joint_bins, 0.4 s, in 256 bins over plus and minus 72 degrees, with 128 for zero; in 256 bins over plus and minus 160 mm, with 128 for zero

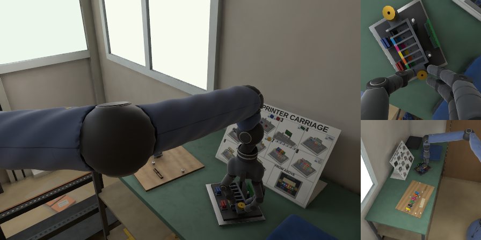R joints 75 139 -94 77 -78 14 168, -185 -1041 74, -1 0 -100, -75 -67 0, 29, tips 0 -27 177, 15 24 178, -15 24 178. Torso joints 626. Base. Camera -692 -567 736, 79 -39 -47, -45 -89 -1

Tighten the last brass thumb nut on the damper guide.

124 128 127 129 131 132 102 45 128 129 128 128 128 128 128 128 128 128 128 128 128
